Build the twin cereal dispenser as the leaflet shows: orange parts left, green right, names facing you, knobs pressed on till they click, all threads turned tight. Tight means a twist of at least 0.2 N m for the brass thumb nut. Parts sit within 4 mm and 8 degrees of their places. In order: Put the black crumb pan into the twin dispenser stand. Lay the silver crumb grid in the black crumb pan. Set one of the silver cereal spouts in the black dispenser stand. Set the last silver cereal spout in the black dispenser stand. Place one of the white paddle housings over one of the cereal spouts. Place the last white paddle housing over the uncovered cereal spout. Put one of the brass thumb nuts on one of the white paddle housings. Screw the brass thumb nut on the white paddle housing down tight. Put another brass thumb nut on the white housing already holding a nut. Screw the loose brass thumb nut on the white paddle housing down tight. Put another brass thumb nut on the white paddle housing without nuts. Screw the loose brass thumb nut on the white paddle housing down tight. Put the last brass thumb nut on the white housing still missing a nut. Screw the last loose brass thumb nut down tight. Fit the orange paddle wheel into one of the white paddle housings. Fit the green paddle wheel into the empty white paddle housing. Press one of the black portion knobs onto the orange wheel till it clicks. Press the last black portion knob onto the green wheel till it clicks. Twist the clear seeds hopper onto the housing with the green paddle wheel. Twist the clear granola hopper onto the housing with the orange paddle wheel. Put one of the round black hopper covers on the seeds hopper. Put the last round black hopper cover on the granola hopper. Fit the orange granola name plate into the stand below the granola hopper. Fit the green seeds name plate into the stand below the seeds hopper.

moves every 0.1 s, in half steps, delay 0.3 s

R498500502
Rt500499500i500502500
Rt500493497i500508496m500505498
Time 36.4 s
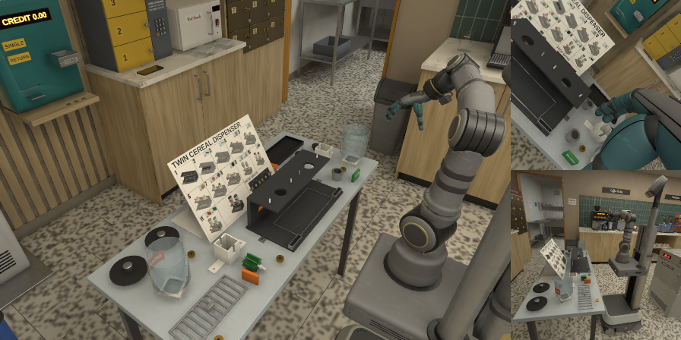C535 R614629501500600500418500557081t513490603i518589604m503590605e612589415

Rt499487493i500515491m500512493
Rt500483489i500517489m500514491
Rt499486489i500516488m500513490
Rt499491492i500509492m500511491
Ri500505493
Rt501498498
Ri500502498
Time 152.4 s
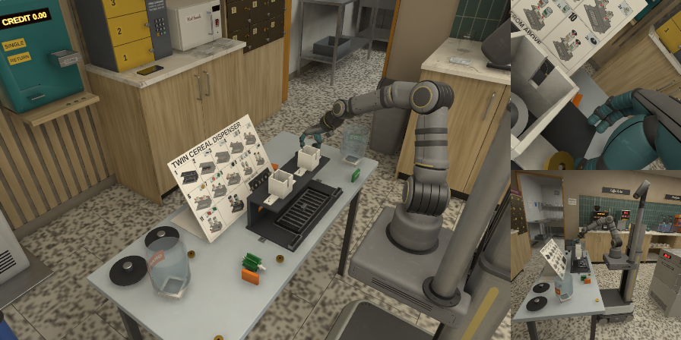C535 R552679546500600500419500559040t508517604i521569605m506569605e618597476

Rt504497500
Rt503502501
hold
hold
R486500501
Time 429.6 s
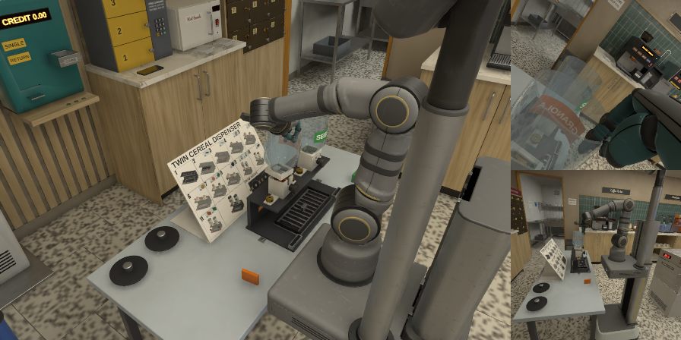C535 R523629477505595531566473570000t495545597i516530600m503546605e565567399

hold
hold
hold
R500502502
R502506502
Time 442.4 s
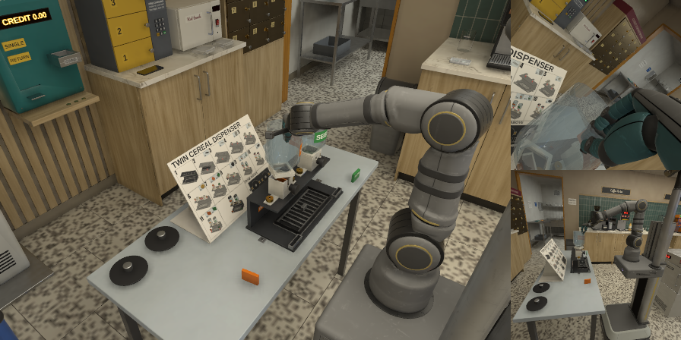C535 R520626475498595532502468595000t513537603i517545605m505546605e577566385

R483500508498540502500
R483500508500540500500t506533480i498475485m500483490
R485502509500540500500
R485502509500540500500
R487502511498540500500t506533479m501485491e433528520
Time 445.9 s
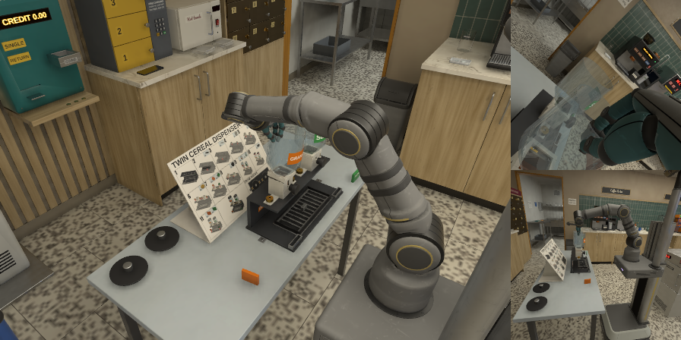C535 R512629479515597520567475570000t513536604i518545605m504545605e545577397

R488516499501500490500t503532480
R492516501501500492500
R494514501501500492500
R496508500
hold
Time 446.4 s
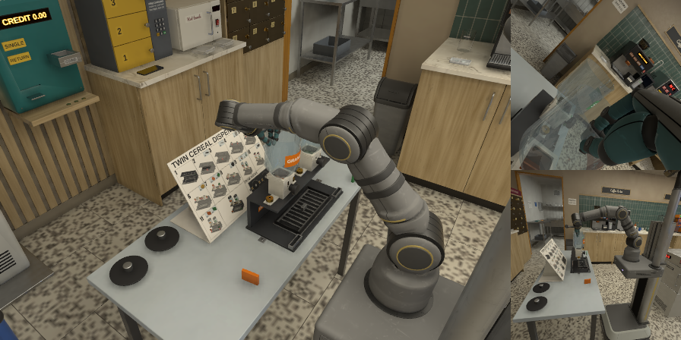C535 R509632479522595521566470569000t513536604i518545605m504545605e541581398

R500500500
hold
hold
Rt501518492i499487494m500492496
Rt500499500i500499500m500499500
Ri500501500m500501500
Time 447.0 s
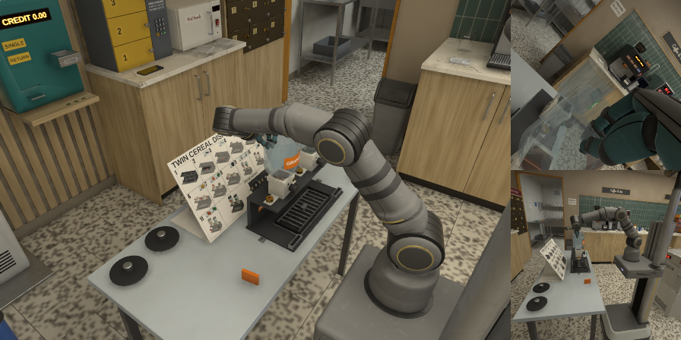C535 R508634479525595521565467569000t513536604i518545605m504545605e539582398

Rt500499500i500502500m500502500
Rt500499499i500502499m500502499
Rt500498500i500502500m500502500
Rt500490500i500509500m500508500
Rt500490500i500508500m500507500
Rt500493500i500504500
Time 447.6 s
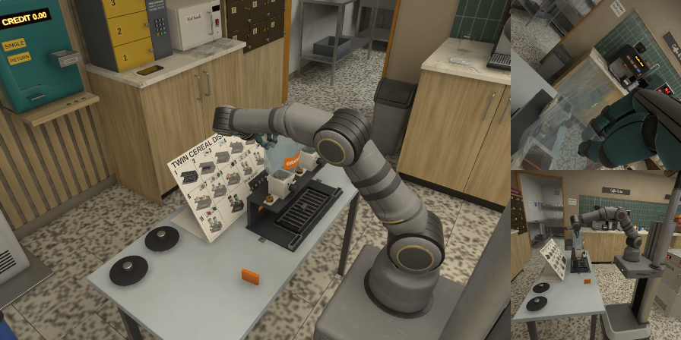C535 R508634479525594522565467569002t513533604i518548605m503547605e540582398

hold
R500490502
R502470502
R502452502
R502442502
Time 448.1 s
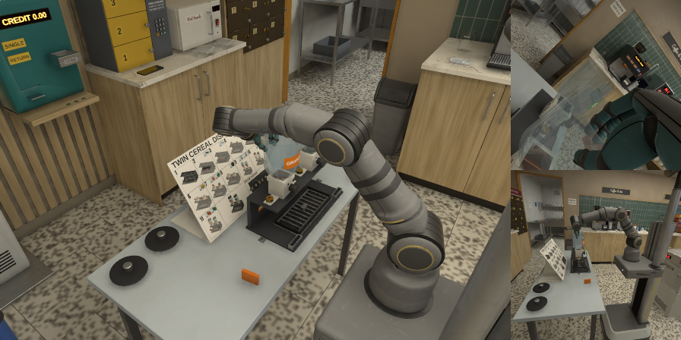C535 R508634479525594522565467569018t513524604i518555605m503555605e540582398

R500452500
R500472500
hold
R500498502
hold
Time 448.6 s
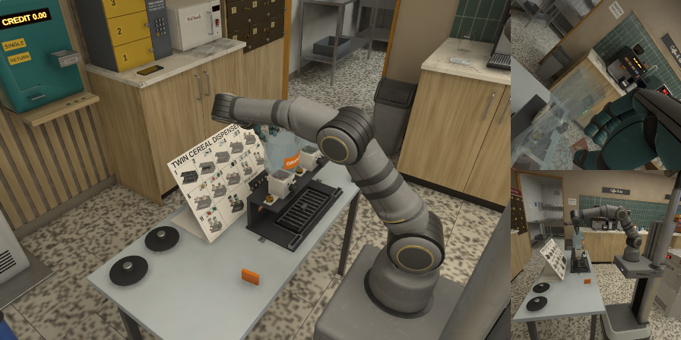C535 R508624479525595522565467569018t513524604i518554605m503555605e541581398

hold
R500476502t500494500i500506500m500506500
R500456502t500488500i500512500m500512500
R502458502t500486500i500514500m500514500
R502478500
hold
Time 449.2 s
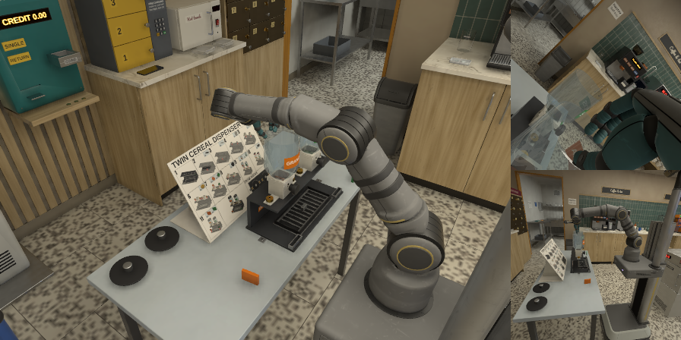C535 R508620479525594522565467569028t513519604i518560605m503560605e541581398

hold
hold
B501501500
B508505500
B522511500
B536518500
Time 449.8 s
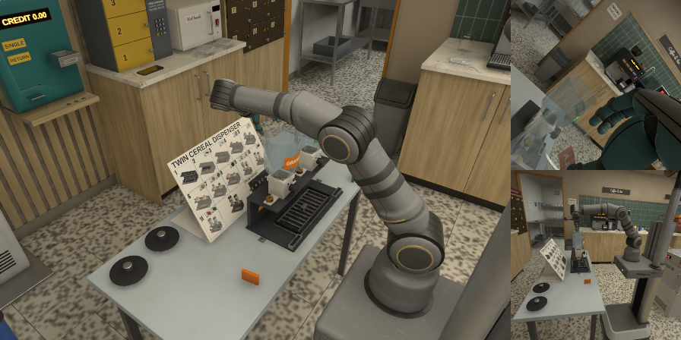C535 R508617479525594522565467569048t513509604i518569605m503570605e541580398

B543523499
B543523499
B535519500
B521511500
hold
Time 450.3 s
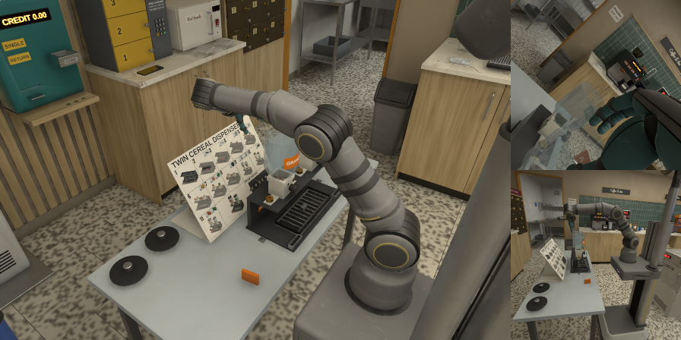C535 R491617481525594521565467569048t513509604i518569605m503570605e523580401

hold
hold
hold
hold
hold
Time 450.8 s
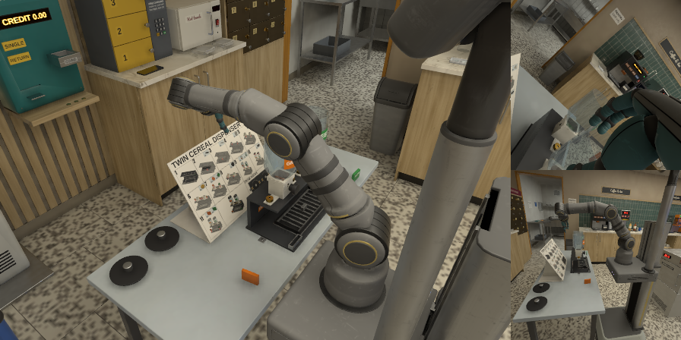C535 R484617482525594522565467569048t513509604i518569605m503570605e517580402

hold
R463518491496484500500
R426536482492466501500
R397548475490454501500
R395550473490452501500
R395550475490452501500
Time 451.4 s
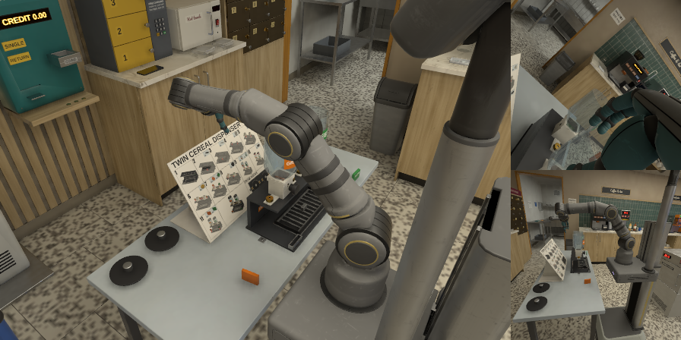C535 R480619481524595521561468573048t513509604i518569605m503570605e516581401

R397550475490452501500
R395550475488452501500
R395552475488452501500
R395550475488452501500
R395552475490452501500
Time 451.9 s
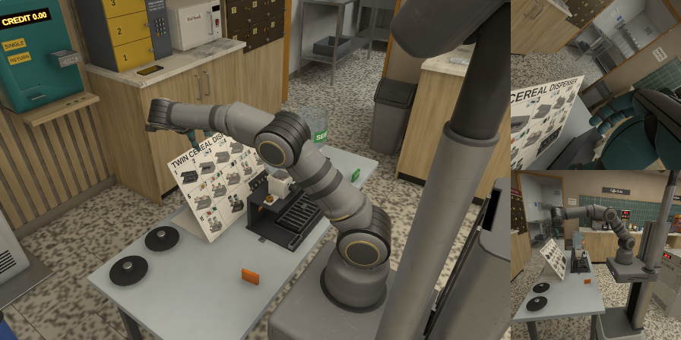C535 R456630475516596521530475592048t513509604i518569605m503570605e510586401

R398554477490452501500
R402560478488450501500
R416574481488448503500
R433588486488446503500
R455604492488446503500
